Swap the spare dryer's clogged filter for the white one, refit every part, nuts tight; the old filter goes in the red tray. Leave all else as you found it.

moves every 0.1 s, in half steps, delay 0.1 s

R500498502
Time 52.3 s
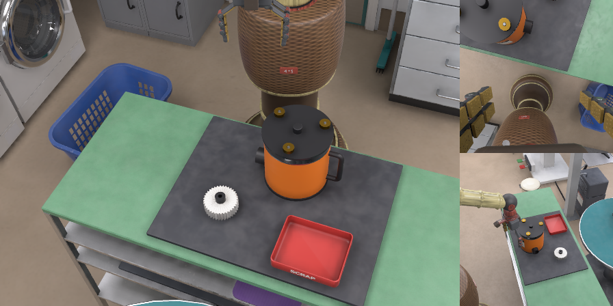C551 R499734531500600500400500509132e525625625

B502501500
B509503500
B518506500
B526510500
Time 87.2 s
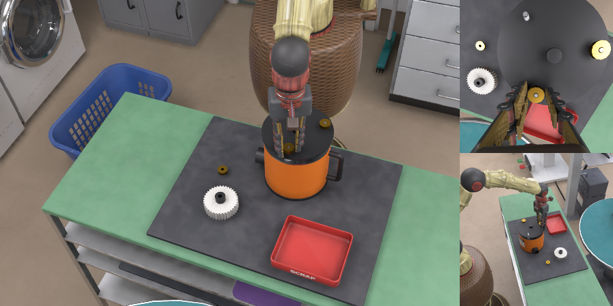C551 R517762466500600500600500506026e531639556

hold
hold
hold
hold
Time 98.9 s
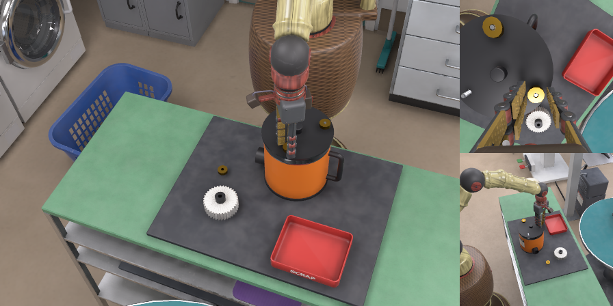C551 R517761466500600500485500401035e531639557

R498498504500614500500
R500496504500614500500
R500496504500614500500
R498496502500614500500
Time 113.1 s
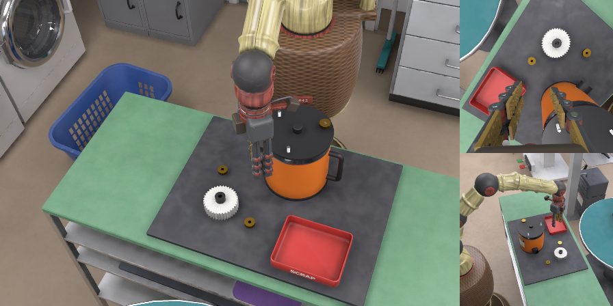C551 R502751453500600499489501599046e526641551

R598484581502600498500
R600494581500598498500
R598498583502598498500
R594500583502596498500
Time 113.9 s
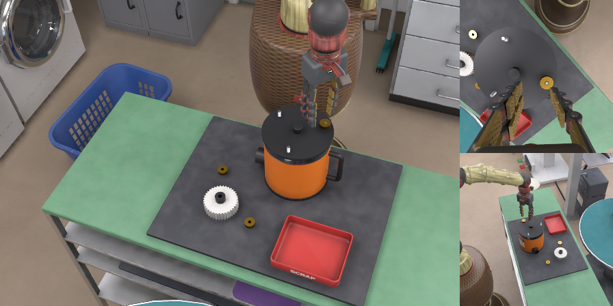C551 R539751484499600499594501534046e540631576

R506518506502520498500
R500506502500506498500
hold
hold
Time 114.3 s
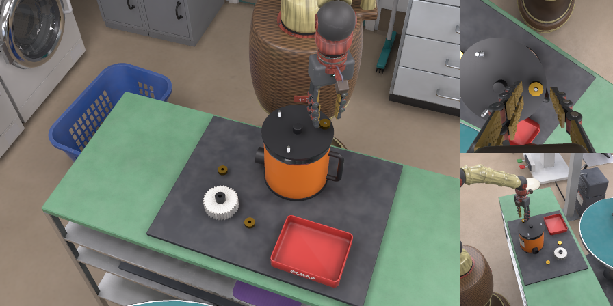C551 R541755485500600500598500522046e540631575

hold
hold
hold
R496498502
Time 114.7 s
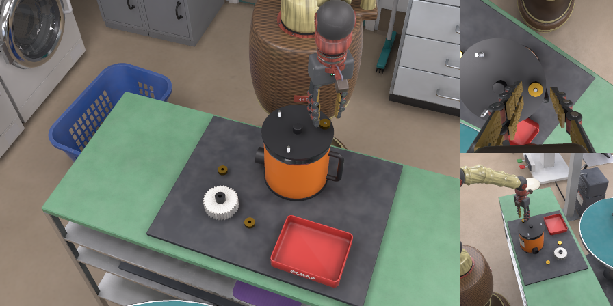C551 R541755485500600500597500522046e540631575

hold
hold
hold
R498512502500500500491
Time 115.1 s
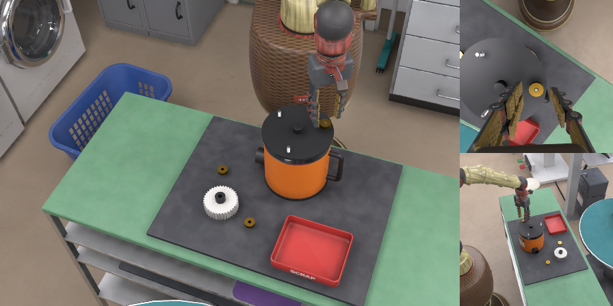C551 R541755485500600500597500523046e540631575

R498526502
R498530502
R498524502
hold
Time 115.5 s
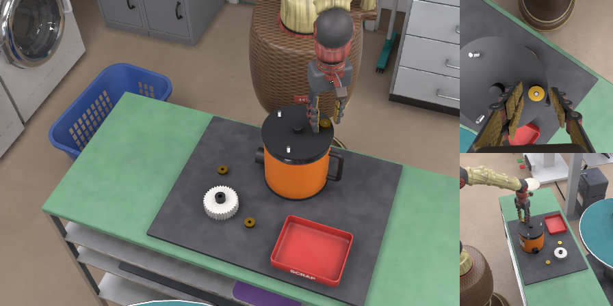C551 R541761485500600500597500523045e540633572

R498500504500500500471
hold
hold
hold
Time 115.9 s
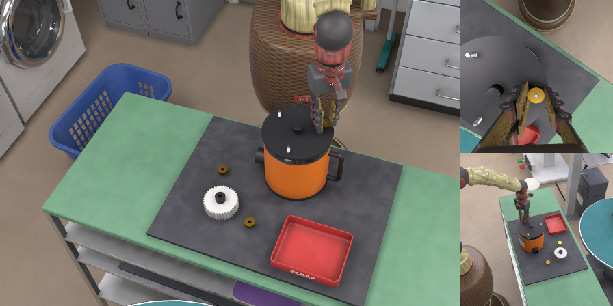C551 R541762485500600500597500523026e540633572

hold
hold
hold
hold
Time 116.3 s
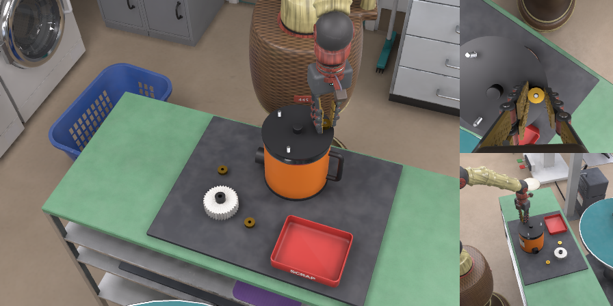C551 R541762485500600500597500523025e540633572

R498496502498454500500
R498496502498408500500
R498496502500388500500
R496496502500388500500
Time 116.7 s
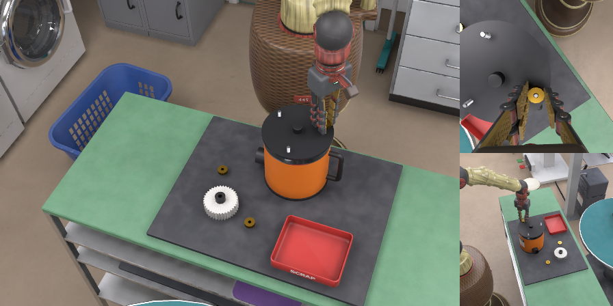C551 R541762485500600500573500569025e540633572

R496496502498388500500
R496496502498388500500
R496496502500386500500
R496496502500386500500
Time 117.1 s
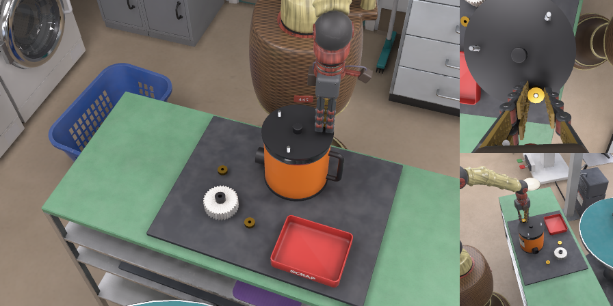C551 R541762485500600500499500600025e540633572

R496496502498388500500
R498496500498388500500
R498496500498386500500
R498496500498386500500
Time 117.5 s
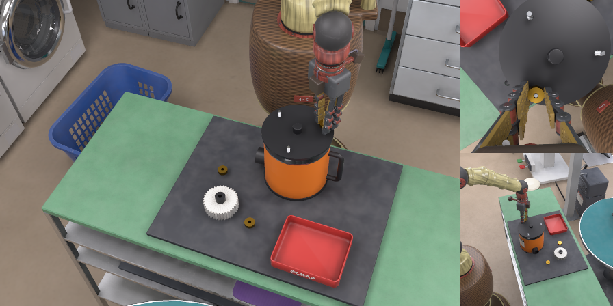C551 R541762485500600500425500567025e540633572

R498496500498388500500
R498496500498388500500
R498496500498386500500
R498496500498386500500
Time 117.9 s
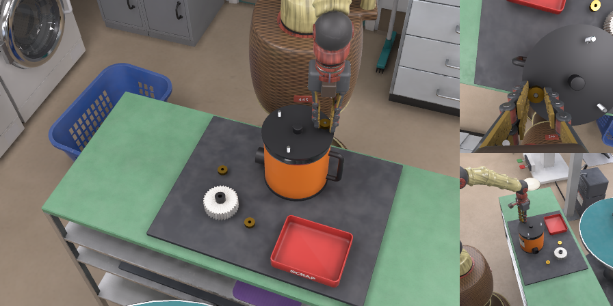C551 R541762485500600500402500480025e540633572

R498496500498388500500
R498496500500388500500
R498496502500386500500
R498496502498386500500
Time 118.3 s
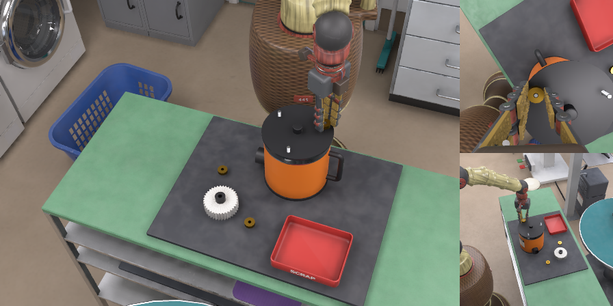C551 R541762485500600500449500414025e540633571

R498496502498388500500
R498496502498388500500
R500496502498386500500
R498496502498386500500
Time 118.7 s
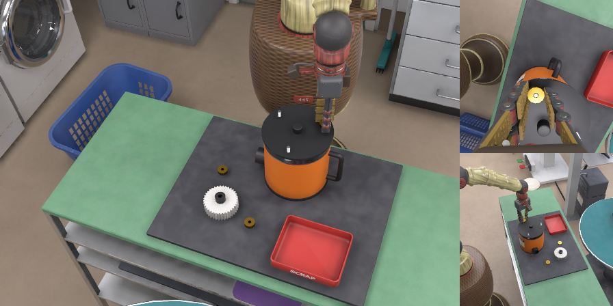C551 R541762485500600500519500402025e540633571

R498496502498388500500
R498496502498388500500
R498496502498388500500
R498496502498394500510
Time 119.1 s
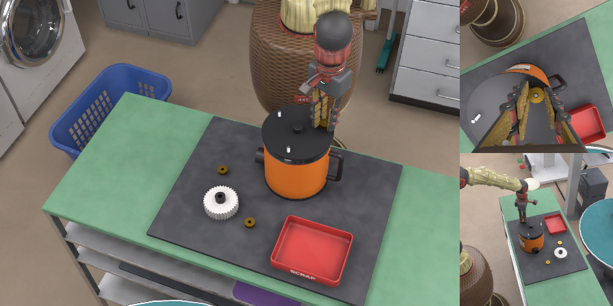C551 R541761485500600501585500447025e540633571

R498496502498424500500
R498496502498460500500
R498496502498486500500
R498498504
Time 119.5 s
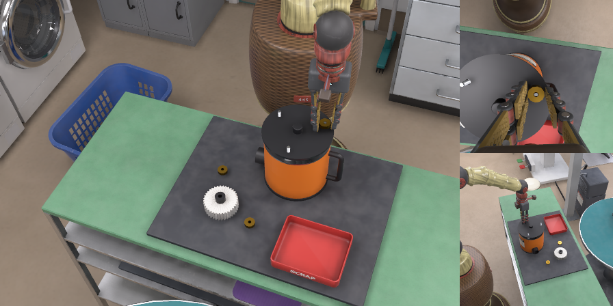C551 R541761484500600500598500481035e540633572

hold
hold
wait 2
R498498502500546498500
R498498502500592498500
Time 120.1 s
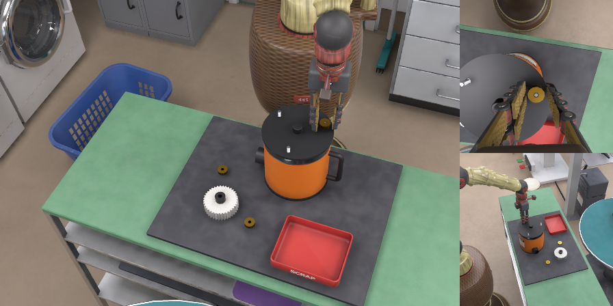C551 R541761485500600500598500478035e540633572

R498496502500612500500
R498496504500614500500
R498496504500614500500
R498498502500614500500
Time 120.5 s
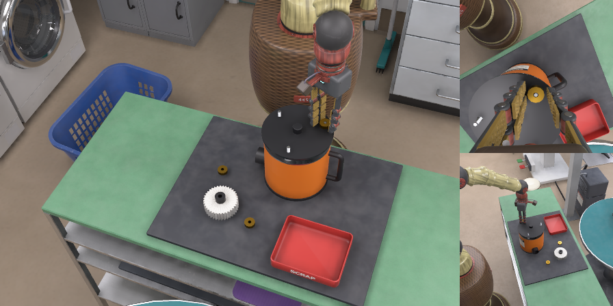C551 R541761485500600500551500414035e540633572

R498496500500614500500
R498496502500614498500
R498496502500614498500
R498498504500614500500
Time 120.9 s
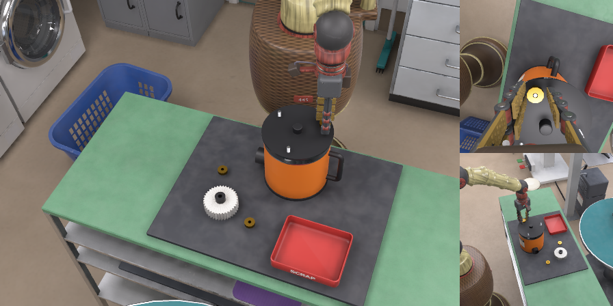C551 R541761484500600500460500408035e540633572

R498498504500612500500
R498496504500612500500
R498496502500614498500
R498496502500614498500
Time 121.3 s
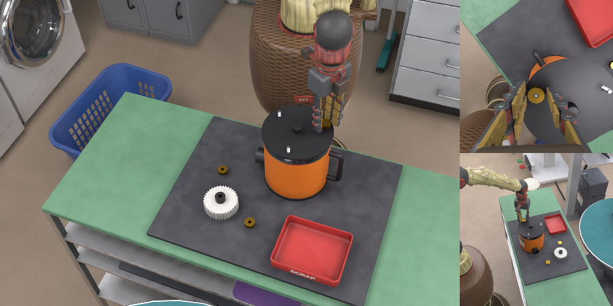C551 R541761485500600500409500458035e540633572

R498498502500614500500
R498498504500614500500
R498496504500614500500
R498496504500614498500
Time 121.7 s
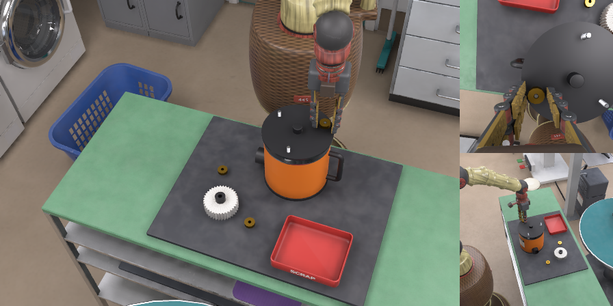C551 R541762485500600500408500539035e540633572

R498496502500614498500
R498498502500614500500
R498496502500614500500
R500496504500614500500
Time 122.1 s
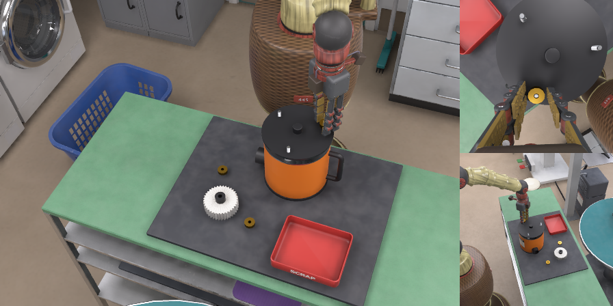C551 R540762485500600500468500595035e540633572

R500496504500614500500
R498498504500612500500
R498498502500612498500
R498498502498614498481
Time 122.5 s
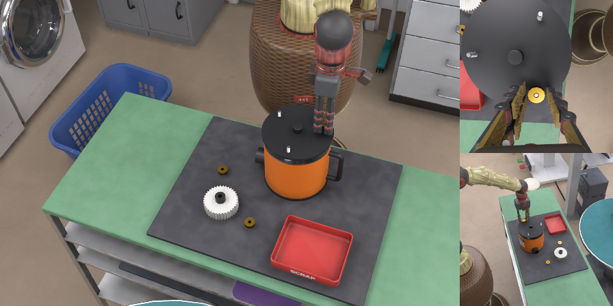C551 R541762485500600500557500582035e540633572

R498496502500614500500
R500496504500606500500
R500496502500568500500
hold
